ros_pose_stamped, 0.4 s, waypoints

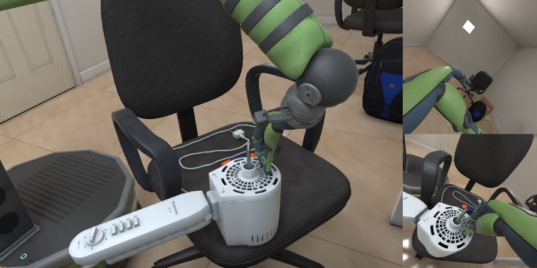R 56 -820 589, 0 0 -100, 70 72 0, 16, tips 24 54 145, 23 75 143, 6 95 143. L 533 -87 1014, 38 -88 -27, -92 -36 -12, 118, tips 15 27 141, 23 -110 144, 6 -110 144. Camera -432 -980 987, 72 47 -52, 50 -86 -10
right_pose: {position: {x: 0.0563, y: -0.8200, z: 0.5893}, orientation: {x: 0.376, y: 0.927, z: 0.000, w: 0.000}}
right_gripper: {position: 0.0162}
right_thumb: {thumb_x: 0.0240, thumb_y: 0.0537, thumb_z: 0.1446}
right_index: {index_x: 0.0227, index_y: 0.0750, index_z: 0.1434}
right_middle: {middle_x: 0.0060, middle_y: 0.0948, middle_z: 0.1434}
left_pose: {position: {x: 0.5326, y: -0.0867, z: 1.0142}, orientation: {x: 0.638, y: -0.478, z: 0.524, w: 0.300}}
left_gripper: {position: 0.1181}
left_thumb: {thumb_x: 0.0151, thumb_y: 0.0275, thumb_z: 0.1409}
left_index: {index_x: 0.0232, index_y: -0.1102, index_z: 0.1438}
left_middle: {middle_x: 0.0061, middle_y: -0.1103, middle_z: 0.1437}

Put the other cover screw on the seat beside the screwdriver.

right_pose: {position: {x: 0.0567, y: -0.8198, z: 0.5893}, orientation: {x: 0.376, y: 0.927, z: 0.001, w: 0.001}}
right_gripper: {position: 0.0000}
right_thumb: {thumb_x: 0.0282, thumb_y: 0.0580, thumb_z: 0.1435}
right_index: {index_x: 0.0227, index_y: 0.0710, index_z: 0.1444}
right_middle: {middle_x: 0.0059, middle_y: 0.0945, middle_z: 0.1437}
left_pose: {position: {x: 0.5328, y: -0.0867, z: 1.0140}, orientation: {x: 0.638, y: -0.478, z: 0.524, w: 0.301}}
